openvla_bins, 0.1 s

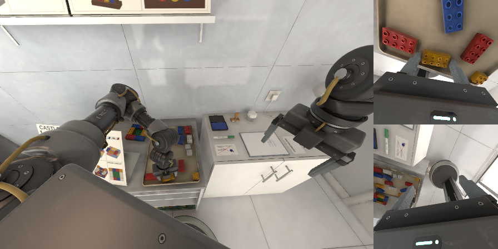R 263 75 324, 0 69 73, 60 58 -55, 110. L -100 268 652, 0 68 73, 97 -19 18, 72. Base. Camera 691, 0 -68 -73

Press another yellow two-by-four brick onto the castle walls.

128 128 128 128 128 128 255 128 130 129 128 128 128 168 128 128 128
